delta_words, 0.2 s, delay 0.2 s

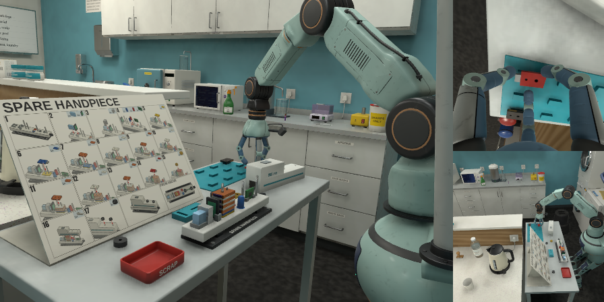R 109 298 1193, 0 100 0, -78 0 -63, 45, tips 0 -31 147, 27 15 147, -26 15 146. Base. Camera 327, 1 22 98, 100 -4 0

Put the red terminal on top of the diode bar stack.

R left 1 down 11 tipaway 0 open 1t500500500i500500500m500500500
